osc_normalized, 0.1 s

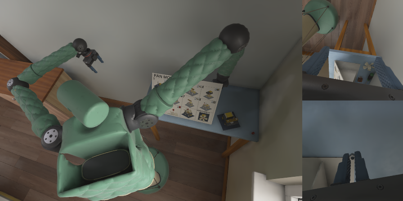R 291 -837 90, 0 0 -100, -32 -95 0, 10. L 621 7 383, -12 -17 -98, 82 -58 0, 90. Base. Camera -312 -313 1296, 49 1 -87, -24 -96 -15

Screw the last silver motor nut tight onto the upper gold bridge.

[-0.106, -0.068, 0.051, 0.000, 0.000, 0.000, 0.86, 0.003, 0.002, -0.001, 0.000, 0.000, 0.000, -0.63, 0.000, 0.000, 0.000]
